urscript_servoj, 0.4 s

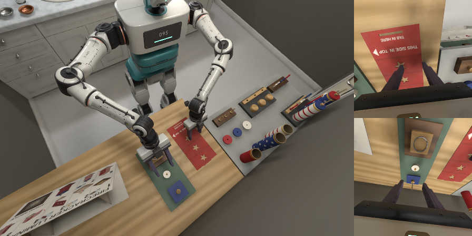R joints 104 44 -111 82 81 -51 38, 681 -270 1002, 57 6 -82, -11 99 0, 66. L joints 94 -2 -115 62 91 -65 73, 585 -12 875, 26 4 -96, -13 99 0, 65. Torso joints 382. Base. Camera 750 -334 1762, -31 29 -91, 49 86 10
servoj([1.8208, 0.7601, -1.9393, 1.4269, 1.4152, -0.8944, 0.6602]) # right
rq_move(124) # right
servoj([1.6437, -0.0275, -2.0086, 1.0800, 1.5861, -1.1344, 1.2795]) # left
rq_move(126) # left
set_torso([0.382])
set_base([0.000, 0.000, 0.0000])

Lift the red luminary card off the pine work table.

servoj([1.8221, 0.7609, -1.9393, 1.4286, 1.4149, -0.8952, 0.6609]) # right
servoj([1.6568, -0.0208, -2.0005, 1.0950, 1.5875, -1.1447, 1.2841]) # left
rq_move(134) # left
set_base([0.000, 0.000, -0.0001])
